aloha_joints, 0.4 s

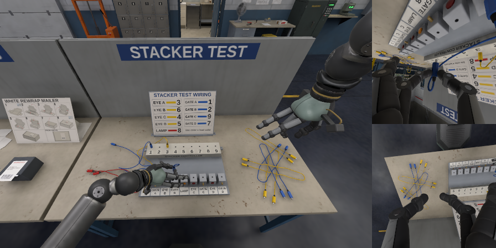R joints -19 135 24 119 -65 35 54, 442 -347 436, 0 0 -100, 0 100 0, 23, tips 0 -21 145, 23 103 129, 0 19 146, -23 103 129. L joints -8 29 -17 123 -44 -36 -53, 463 62 158, 53 -59 -61, 74 67 0, 9, tips 0 16 144, 23 -77 146, 0 -11 146, -23 -77 146. Torso joints 923. Base. Head 0 45. Camera 134 -2 792, 71 0 -71, 0 -100 0
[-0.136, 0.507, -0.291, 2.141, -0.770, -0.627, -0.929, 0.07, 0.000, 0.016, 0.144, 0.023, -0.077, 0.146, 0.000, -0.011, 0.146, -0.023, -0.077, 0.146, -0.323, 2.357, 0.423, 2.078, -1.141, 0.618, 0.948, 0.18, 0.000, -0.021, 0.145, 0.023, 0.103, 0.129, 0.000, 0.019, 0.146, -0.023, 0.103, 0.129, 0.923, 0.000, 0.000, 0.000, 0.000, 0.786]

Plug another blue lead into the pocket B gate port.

[-0.190, 0.473, -0.325, 2.016, -0.626, -0.546, -1.119, 0.00, 0.000, 0.006, 0.141, 0.023, -0.078, 0.145, 0.000, 0.002, 0.141, -0.023, -0.077, 0.145, -0.324, 2.357, 0.423, 2.078, -1.140, 0.618, 0.947, 0.18, 0.000, -0.021, 0.144, 0.023, 0.103, 0.129, 0.000, 0.020, 0.146, -0.023, 0.103, 0.129, 0.923, 0.000, 0.000, 0.000, 0.000, 0.787]
